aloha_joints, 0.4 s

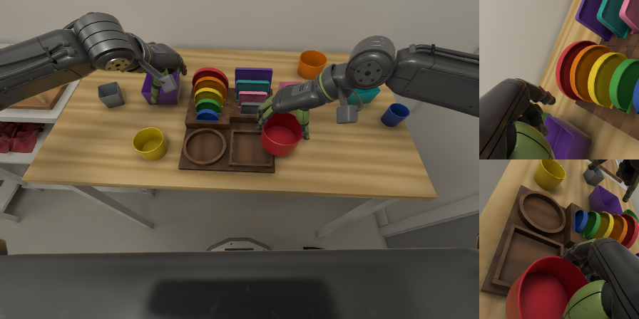R joints 86 56 -91 118 94 -51 -10, 402 -112 94, -3 1 -100, 33 95 0, 96, tips 15 -12 123, 21 103 124, 4 103 125, -12 98 121, -27 93 108. L joints 84 51 -82 114 53 -67 30, 526 175 127, 20 21 -96, -84 55 -5, 72, tips 15 12 123, 15 -106 124, 6 -43 74, -10 -40 66, -21 -39 60. Torso joints 407. Base. Head -1 61. Camera 88 -1 508, 49 -1 -87, -1 -100 0
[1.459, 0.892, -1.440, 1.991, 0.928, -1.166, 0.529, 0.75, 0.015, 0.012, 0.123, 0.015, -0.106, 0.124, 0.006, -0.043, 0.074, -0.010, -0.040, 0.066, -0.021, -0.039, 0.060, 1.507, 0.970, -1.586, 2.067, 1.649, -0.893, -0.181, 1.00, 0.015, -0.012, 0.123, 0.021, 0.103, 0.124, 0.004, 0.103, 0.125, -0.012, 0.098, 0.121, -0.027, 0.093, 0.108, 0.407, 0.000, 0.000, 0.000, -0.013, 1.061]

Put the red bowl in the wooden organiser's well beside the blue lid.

[1.411, 0.841, -1.399, 1.642, 1.040, -1.105, 0.727, 0.74, 0.015, 0.012, 0.123, 0.015, -0.105, 0.123, 0.006, -0.044, 0.074, -0.010, -0.040, 0.066, -0.022, -0.039, 0.060, 1.529, 0.614, -1.613, 1.991, 1.439, -0.871, 0.180, 0.89, 0.016, 0.009, 0.128, 0.021, 0.090, 0.127, 0.004, 0.095, 0.126, -0.012, 0.094, 0.122, -0.028, 0.096, 0.106, 0.407, 0.000, 0.000, 0.000, -0.011, 1.060]
